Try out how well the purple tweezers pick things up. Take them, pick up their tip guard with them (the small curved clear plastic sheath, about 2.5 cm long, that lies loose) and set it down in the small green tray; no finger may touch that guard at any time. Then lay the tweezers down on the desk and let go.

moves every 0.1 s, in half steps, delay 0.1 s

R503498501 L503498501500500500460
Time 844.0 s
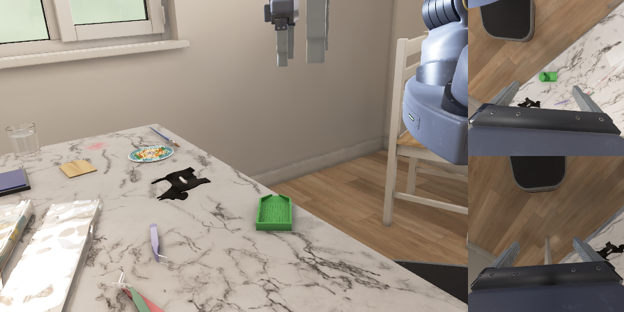C521 R527531477500600500476500403110e587439516 L526517383500600500476500403110e600430384

L482512496500510500460
L452534487500526500460
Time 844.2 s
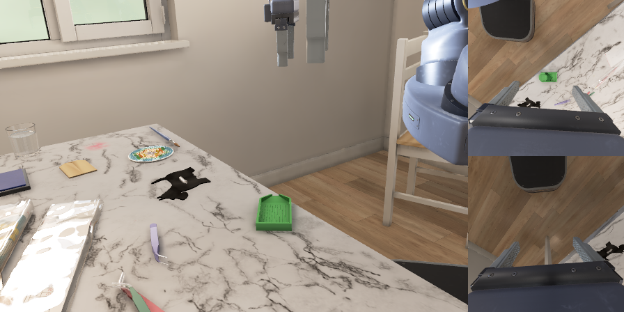C521 R527531477500600500476500403110e587439516 L526517383500600500475500403110e600430384

L429552481500538500500
R501500502 L421556479499542503460
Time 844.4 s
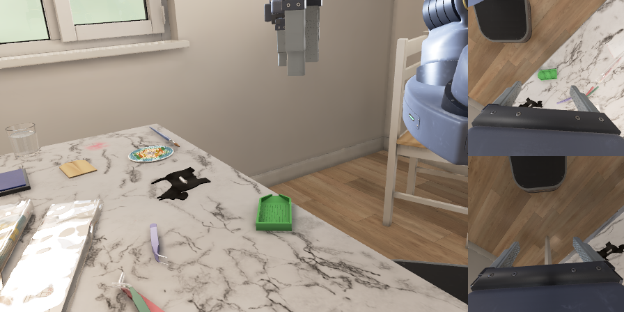C521 R527531477500600500476500403110e587439516 L520522381501600500464501407093e593431384

L418558478499544503500
L418560478499544503500
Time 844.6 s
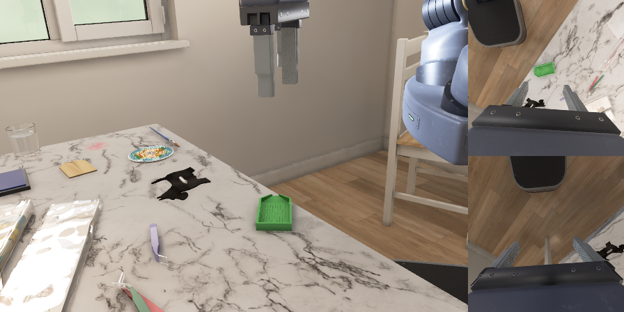C521 R527531477500600500476500403110e587439516 L511528378500600500450500413064e584434384

L416564479500544500500
L419562480500544500500
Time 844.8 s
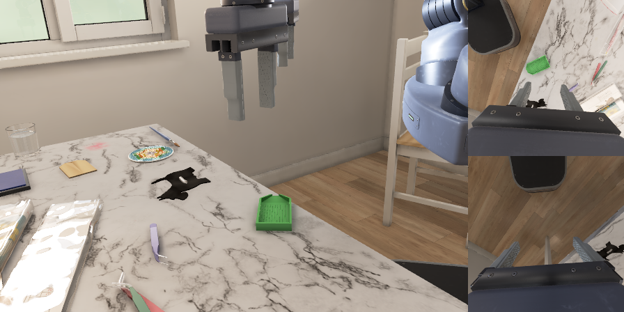C521 R527531477500600500476500403110e587439516 L502535376500600500437500423060e574438383

L418564478499546503500
L422564478499544503500
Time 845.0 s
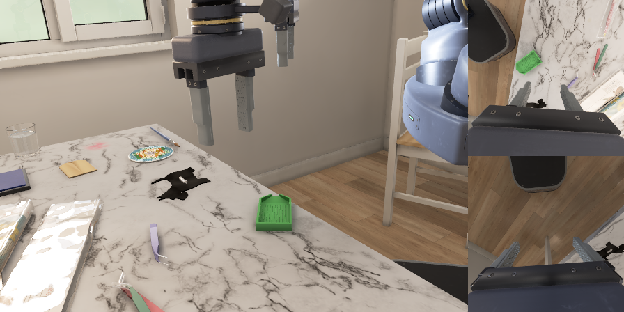C521 R527531477500600500476500403110e587439516 L493542374501600500425501434060e564445382

L425566479499544503500
L424568481499544503500
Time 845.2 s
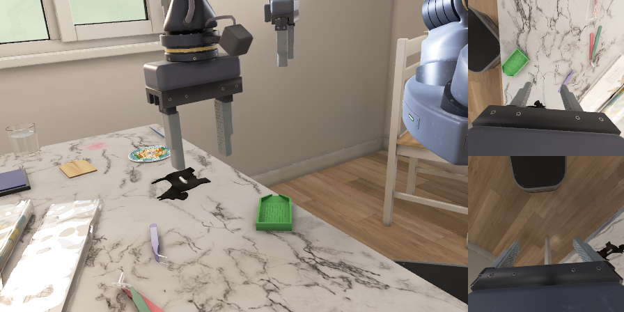C521 R527531477500600500476500403110e587439516 L484549371501600500415501447060e556452381

L434568483499542503500
L447570485499538503500
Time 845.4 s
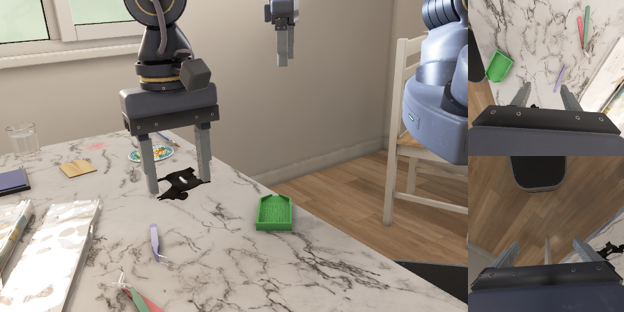C521 R527531477500600500476500403110e587439516 L476556369500600500408500462060e549461379

L468548492499526503500
L487520498
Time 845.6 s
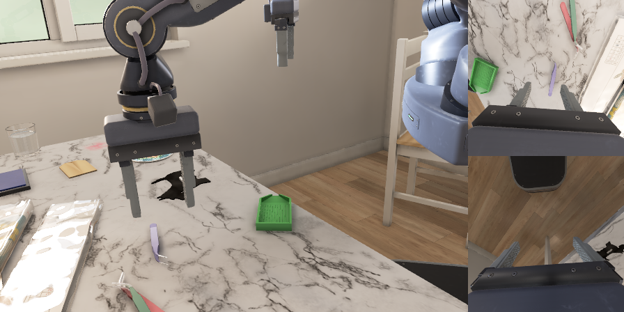C521 R527531477500600500476500403110e587439516 L471564368500600500404500474060e543470378

L497500499
L503498501500500500500
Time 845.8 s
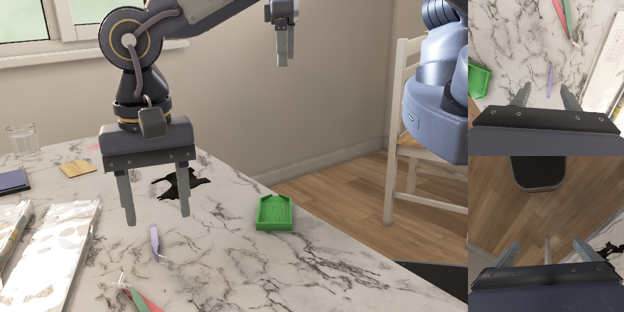C521 R527531477500600500476500403110e587439516 L470565368500600500403500476060e541473378

L503498501
hold
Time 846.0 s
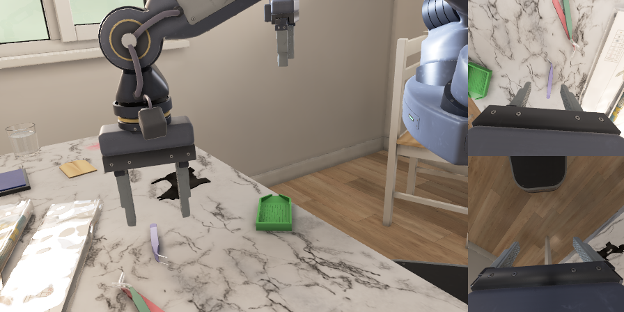C521 R527531477500600500476500403110e587439516 L471565368500600500403500476060e541473378

hold
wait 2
L504494503
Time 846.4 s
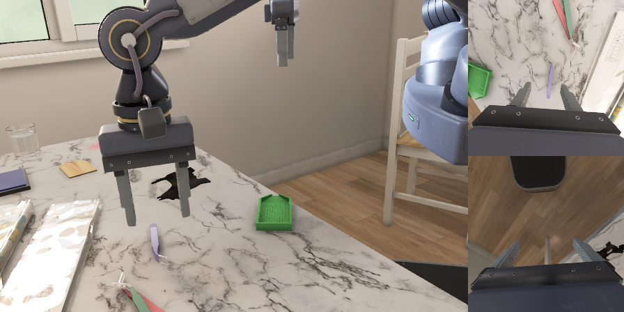C521 R527531477500600500476500403110e587439516 L471565368500600500403500476060e541474378

hold
hold
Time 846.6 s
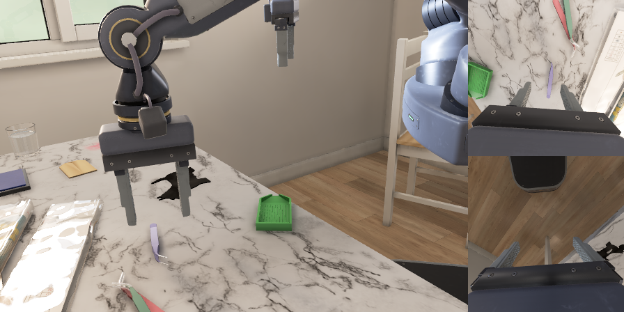C521 R527531477500600500476500403110e587439516 L471565368500600500403500476060e541473378

hold
L490518510500500500466
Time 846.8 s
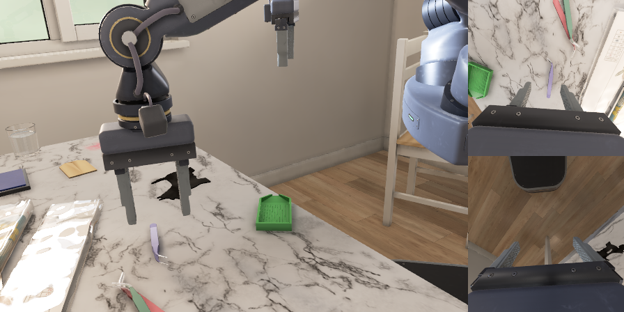C521 R527531477500600500476500403110e587439516 L471565368500600500403500476060e542473378

L479536516
L482542514
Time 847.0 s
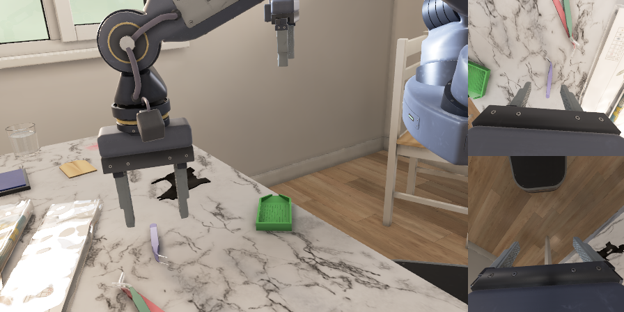C521 R527531477500600500476500403110e587439516 L469567369500600500403500476060e541474379

L494532506498500501500
L499524503
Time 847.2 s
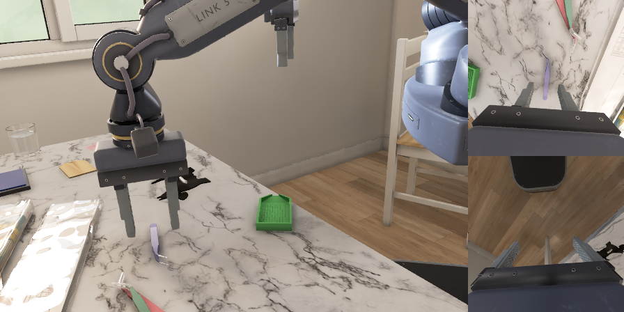C521 R527531477500600500476500403110e587439516 L467572370500600500403501476042e538479380

L501516502
L503508501
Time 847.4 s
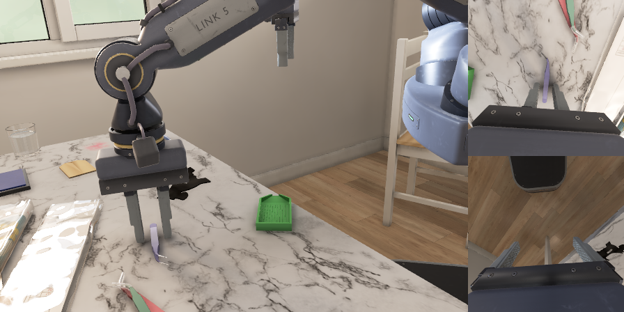C521 R527531477500600500476500403110e587439516 L467574370500600500403500476026e537481380

hold
hold
L503500501500500500481
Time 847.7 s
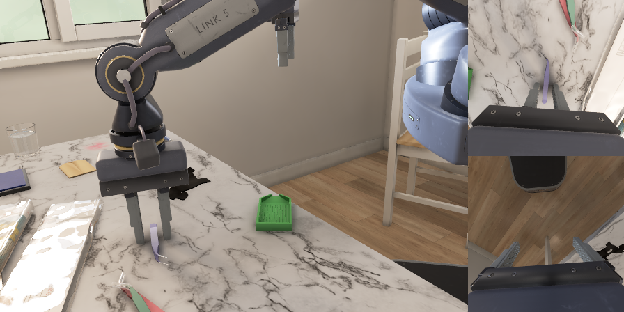C521 R527531477500600500476500403110e587439516 L467574370500600500403500476026e537481380

L503498501
hold
hold
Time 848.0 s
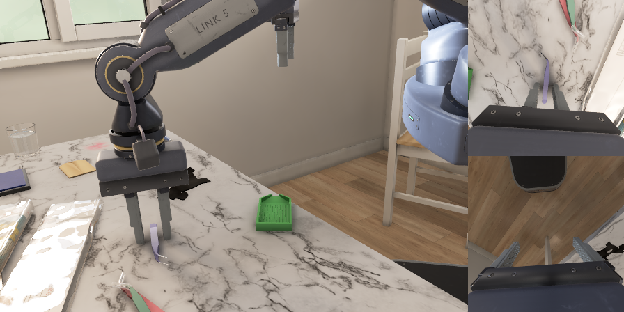C521 R527531477500600500476500403110e587439516 L467574370500600500403500476026e537481380

hold
hold
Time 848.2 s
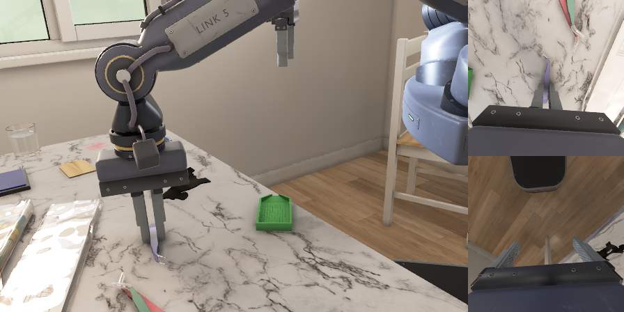C521 R527531477500600500476500403110e587439516 L467574370500600500403500476009e537481380

hold
L503498501500500500497
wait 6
R486504487486500503460 L505478504500490500500
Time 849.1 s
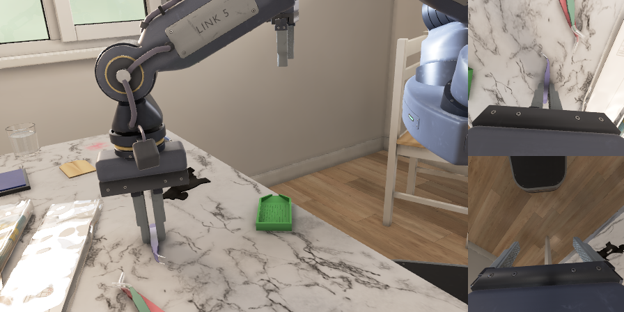C521 R527531477500600500476500403110e587439516 L467574370500600500403500476009e537481380

R472510474472500508460 L505458509500478500500
R466512470466500509460 L504450516500462500500
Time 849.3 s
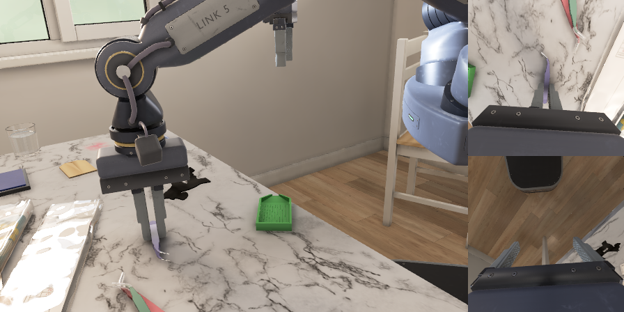C521 R525532475499600494476494403110e586440517 L467572370500600500404500472009e537480380

R467512468466500509500 L507456521500446500500
R466512466466500509460 L507462526500438500500
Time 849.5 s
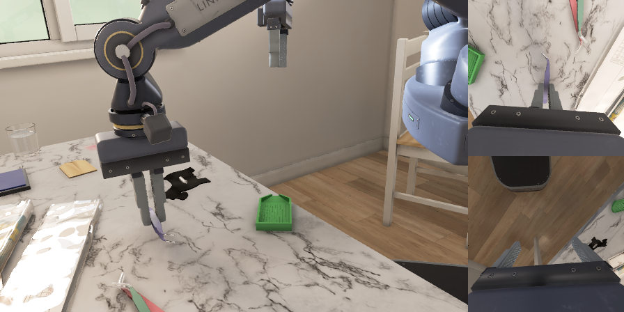C521 R521533472496598482476481405099e585441520 L468567372500600500410500457009e538477381

R467510468466500509460 L508464528500436500500
R468508470466500509460 L508468532500436500500
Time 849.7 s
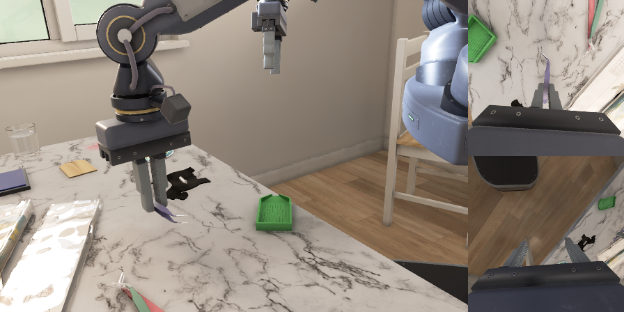C521 R518535468493595470477469408070e582444523 L468564375500600500422500437009e539473383

R468508470464500510469 L509468534500436500500
R467508468464500510500 L510470536500438500500
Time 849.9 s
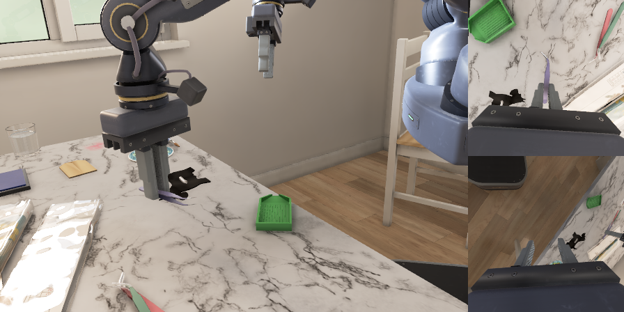C521 R514536465490590458478457412041e580447526 L469560378500600500439500421009e540470386

R466508470466500509500 L510472536500438500500
R466508470465500507500 L508474536500436500500
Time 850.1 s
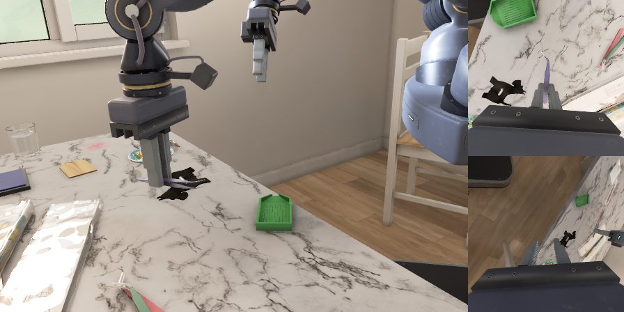C521 R510537461487584448480446418032e577451531 L470557382500600500458500409009e541466389

R466508470465500507500 L509476538500436500500
R468506470466500509500 L510478540500438500500
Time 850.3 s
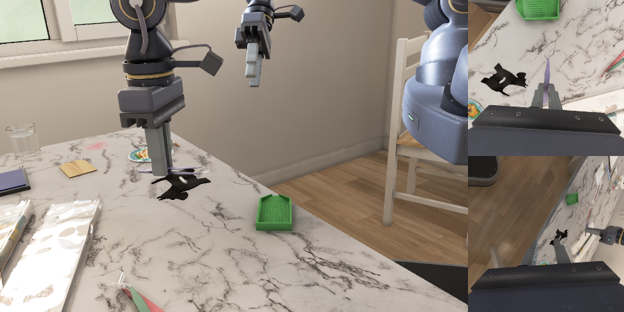C521 R506538458485577437481436426032e573456535 L470555386500600500481500402009e542464392

R468504470466500509500 L510478540500436500500
R469506471466500509500 L512478539500436500500
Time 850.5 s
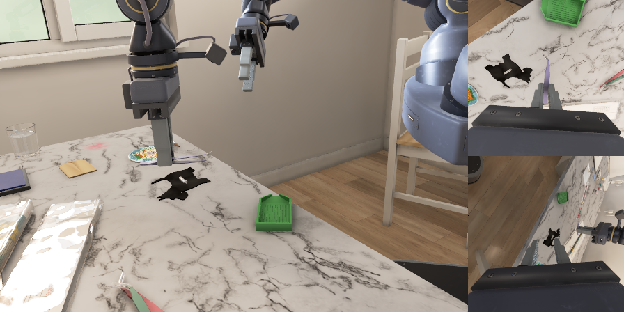C521 R503539455483568429484427434032e570463539 L471553390500600500504500400009e542461395

R467506472464500510500 L511480542502436499500
R467504472466500509500 L510482540502438499500
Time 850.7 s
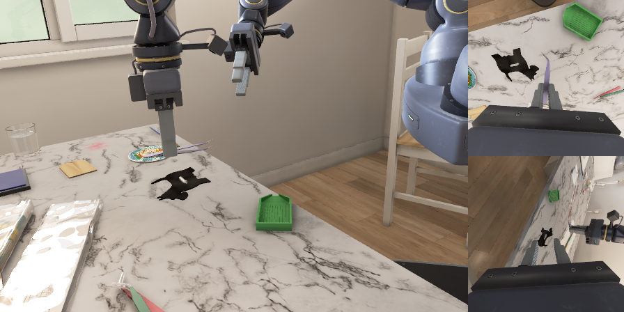C521 R499539452481558421486419443032e566471543 L472551394500600500527500404009e543459398

R467504472466502509500 L511482542500436500500
R469504471466502509500 L510482540500436500500
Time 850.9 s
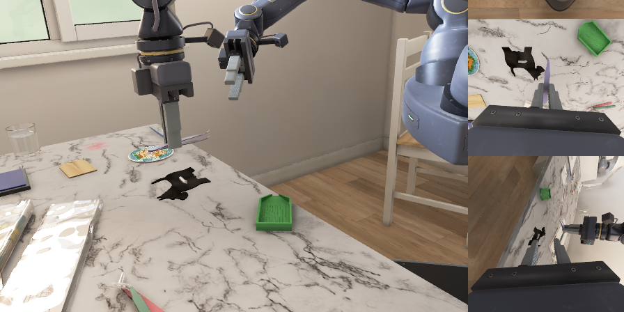C521 R495540448479547414489412454032e563481546 L473549398500600500549500413009e544457401

R470504473466500509500 L511482542500436500500
R468504474464500510500 L511484542500436500500
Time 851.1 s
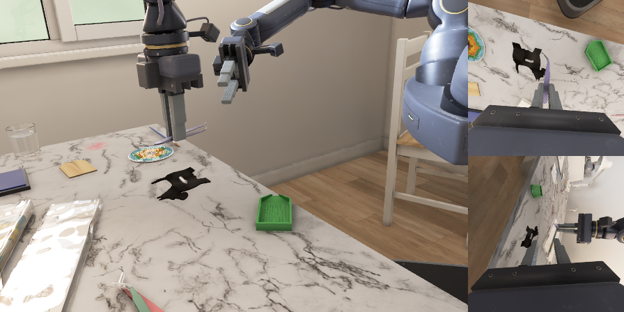C521 R491541445478536409491407465032e561491548 L474547402500600500568500426009e545455404

R468502474464500510500 L511486542500436500500
R468504474465500507500 L511486542500436500500
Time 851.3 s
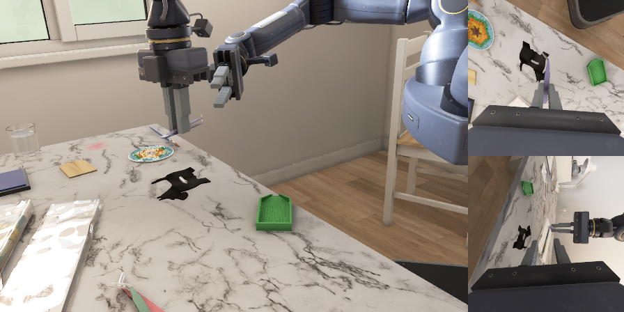C521 R488541443477523406495403477032e559502548 L475546407500600500583500444009e546454408

R471504475468500508500 L510486540500440500500
R483502484480500504500 L507492526500462500500
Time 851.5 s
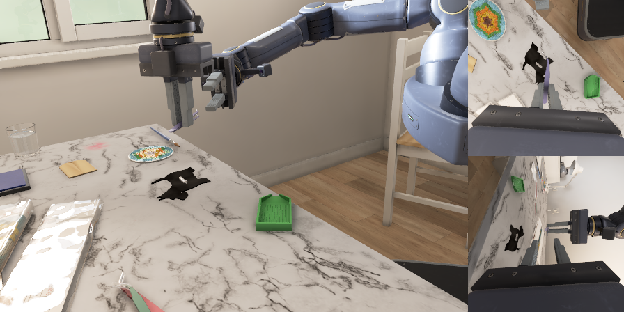C521 R484542440477511403497401489032e558514545 L476545411500600500593500464009e547452412

R495500496 L505496509
hold
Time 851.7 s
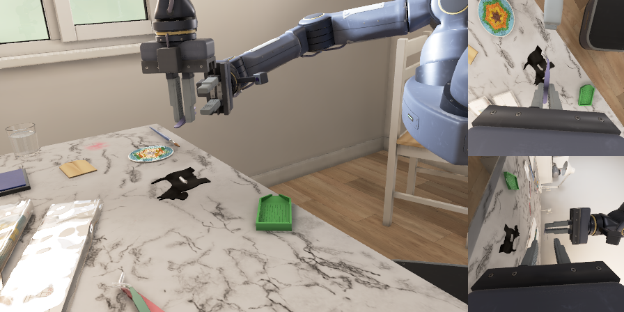C521 R482542439476505403498400495032e557521542 L476544413500600500597500475009e548452414

hold
L501498502500500500500
hold
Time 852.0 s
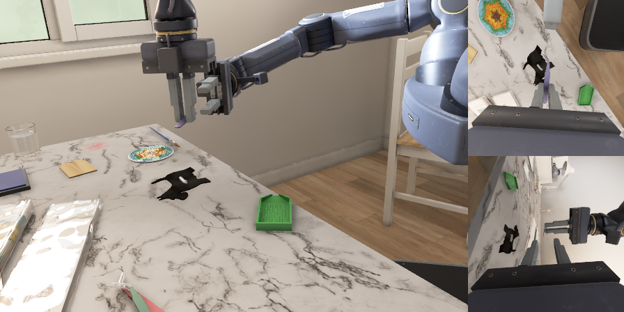C521 R483542439476505403498400495032e557521542 L476544413500600500597500475009e548452414

R503496501
R505496502
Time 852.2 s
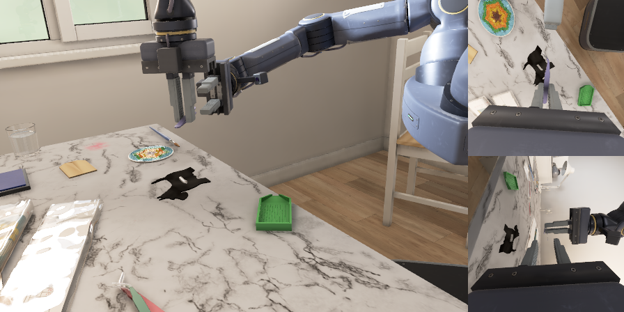C521 R482542439476505403498400495032e557521542 L476544413500600500597500476009e548452414

hold
R503498501
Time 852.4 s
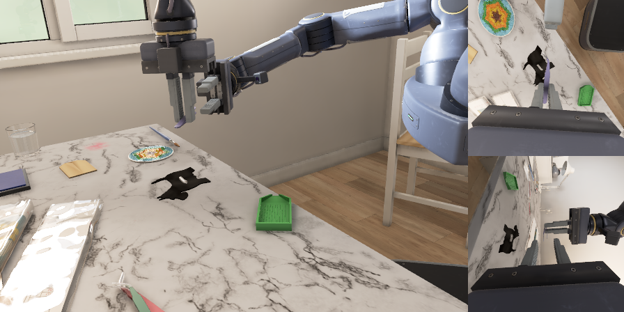C521 R483542439476505403498400495032e557521542 L476544413500600500597500475009e548452414

hold
hold
R496502466499502503500
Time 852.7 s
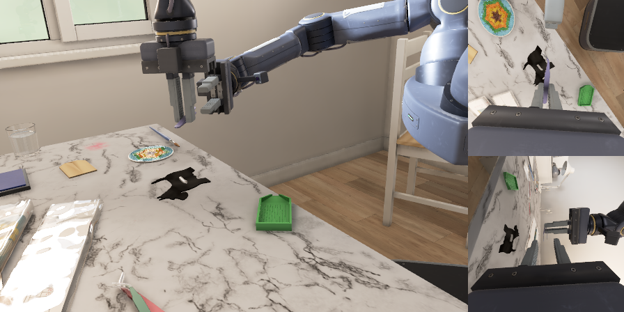C521 R483542439476505403498400495032e557521543 L476544413500600500597500475009e548452414

R487504432
R482504415 L502498499
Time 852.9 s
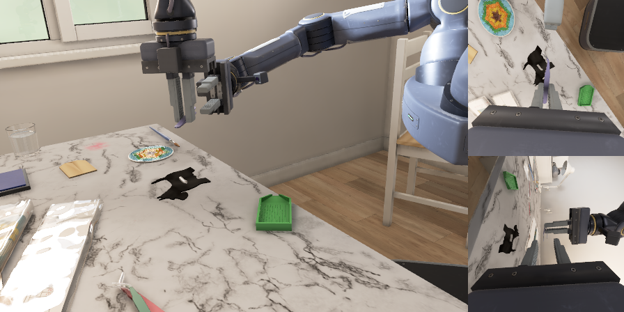C521 R482542437476505403499400495032e557521541 L476544413500600500597500475009e548452414

R482502424
R486500440
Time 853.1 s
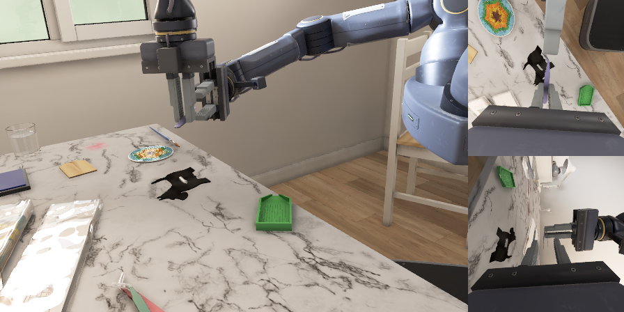C521 R480543428476505403500400495032e554522532 L476544413500600500597500475009e548452414

R491500457
R496500480
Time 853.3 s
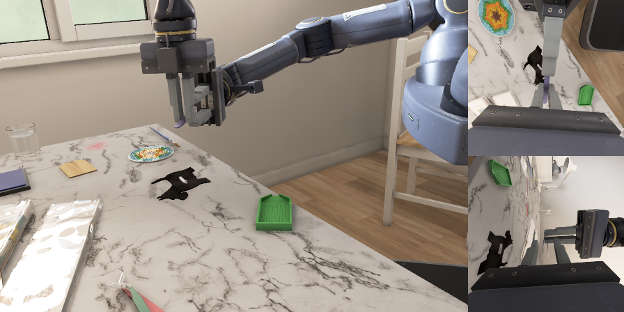C521 R478543421476505403500400495032e552523525 L476544413500600500597500475009e548452414

hold
hold
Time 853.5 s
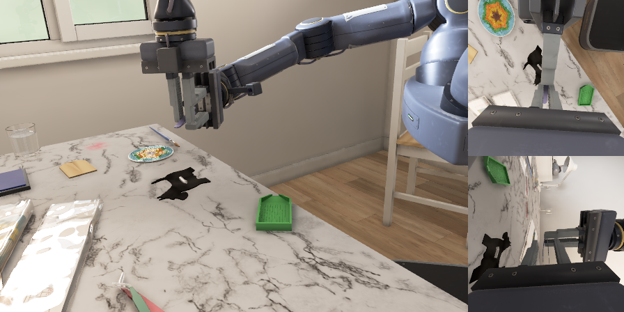C521 R477543418476505403499400495032e552523522 L476544413500600500597500475009e548452414

R504496503500500500468
hold
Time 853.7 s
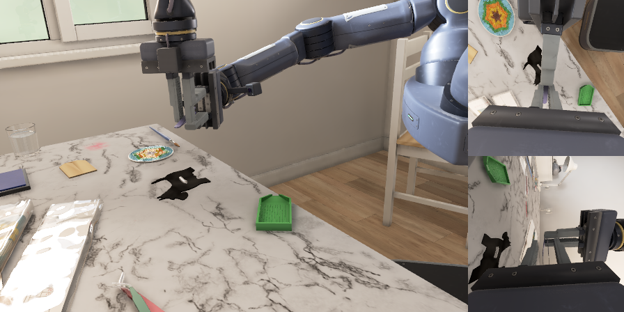C521 R477543418476505403499400495032e552523522 L476544413500600500597500475009e548452414

R503498501
hold
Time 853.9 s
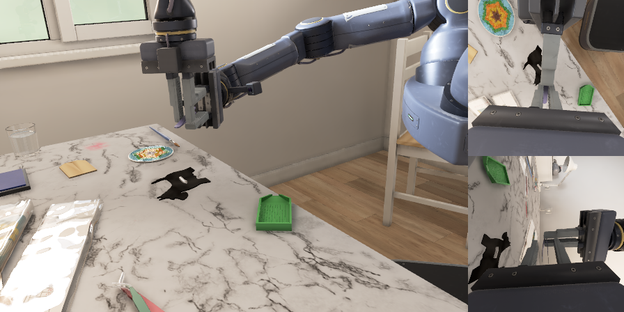C521 R477543418476505403499400495032e552523522 L476544413500600500597500475009e548452414

hold
L503498501
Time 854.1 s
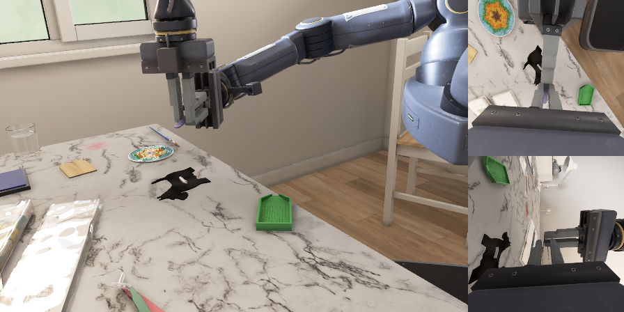C521 R477543418476505403499400495010e552523522 L476544413500600500597500475009e548452414

L503498501500500500504
hold
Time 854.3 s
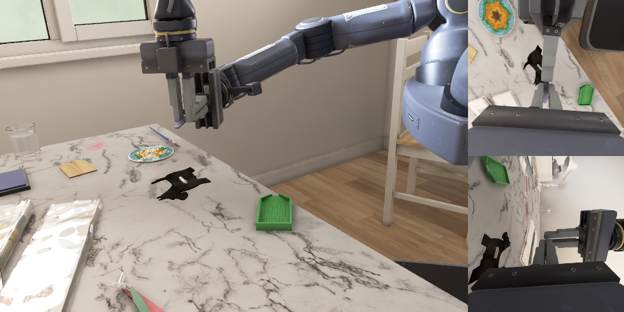C521 R477543418476505403499400495002e552523522 L476544413500600500597500475009e548452414

hold
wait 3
L503498501500500500512
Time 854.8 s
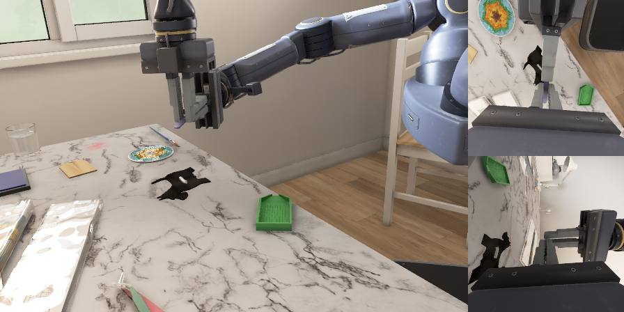C521 R477543418476505403499400495002e552523522 L476544413500600500597500475009e548452414

hold
hold
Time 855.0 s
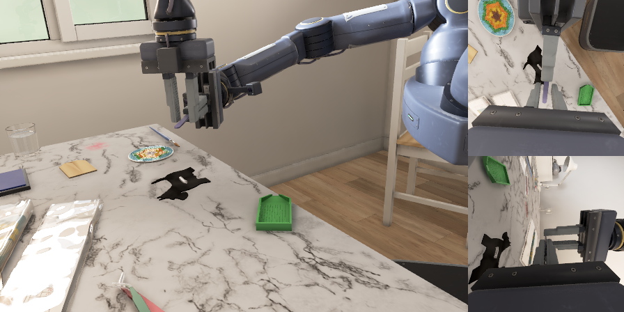C521 R477543418476505403499400495002e552523522 L476544413500600500597500475021e548452414

hold
R503498501495502478500 L501500497508500498500
R503498501484504436500 L500500491522500495500
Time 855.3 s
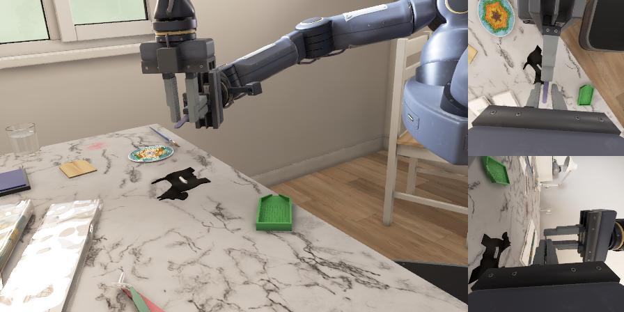C521 R477543418476505403499400495002e552523522 L476544413500600500597500475021e548452414

R503498501476504408500 L500502482535500493500
R503498501473504399500 L499502480538500491500
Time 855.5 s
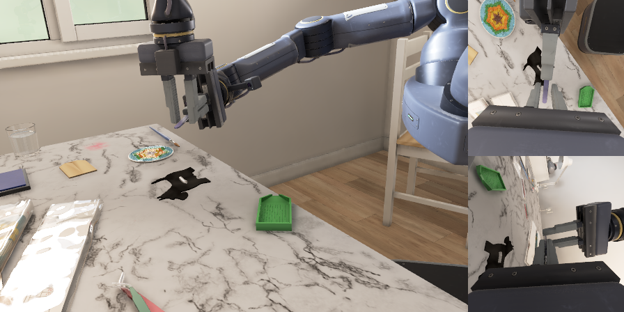C521 R477543418475505403478402501002e552521522 L476544412502600507597500475021e547453411

R501498502474504396500 L497502481538500491500
R503496501474504396500e499486494 L498500483538500491500
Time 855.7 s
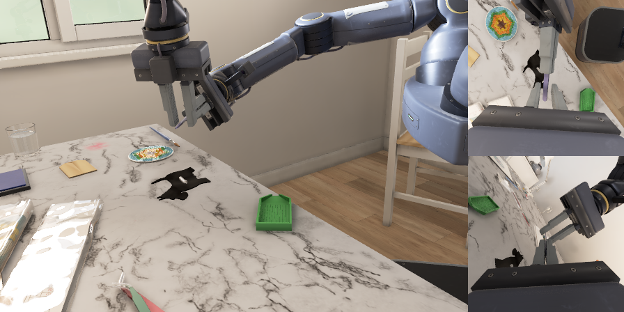C521 R477543418475504403445417510002e551519522 L476545410505598521597500475021e545456404

R503496501474506396500 L500500482538500491500
R503498501474506396500 L499500480538500491500
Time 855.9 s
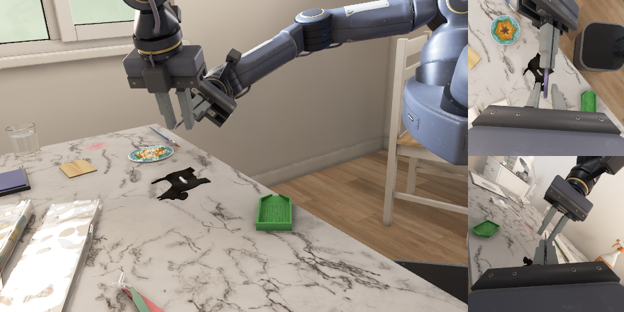C521 R477543418476505403419445518002e551517521 L475545408509594534597500475021e542460398

R503498501480504420500 L500498487528500494500
R503498501489502458500 L501498493514500497500
